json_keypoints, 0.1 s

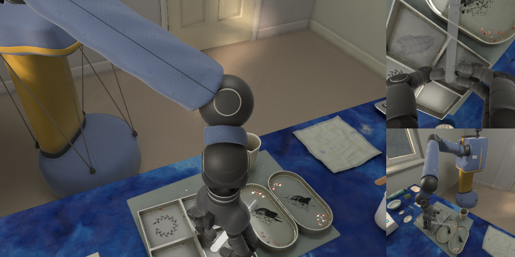R 847 -783 823, 2 2 -100, 90 -43 1, 22, tips 0 -23 158, 15 22 160, -15 22 160. Camera 883 -1169 1496, -18 72 -67, 97 24 0
{"arm": {"points": [844.8, -785.8, 943.4, 827.9, -774.0, 823.3, 866.0, -792.2, 823.6], "thumb": [0.0, -23.2, 158.4], "index": [15.2, 21.5, 159.9], "middle": [-15.2, 21.5, 159.9]}}

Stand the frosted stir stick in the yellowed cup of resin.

{"arm": {"points": [843.5, -784.5, 945.1, 826.5, -772.7, 825.0, 864.7, -790.9, 825.3], "thumb": [0.0, -23.3, 158.3], "index": [15.2, 22.0, 159.9], "middle": [-15.2, 22.0, 159.8]}}
